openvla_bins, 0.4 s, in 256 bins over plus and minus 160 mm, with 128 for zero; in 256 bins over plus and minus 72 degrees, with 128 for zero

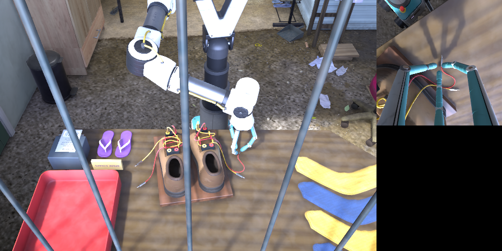R 195 92 1300, 1 69 72, 49 62 -61, 16, tips 0 -14 199, 13 7 199, -13 7 199. Base. Camera 1835, -2 -69 -72

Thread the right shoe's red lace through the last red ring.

130 130 129 128 121 120 24 128 128 128 128 128 128 128 128 128 128 128 128
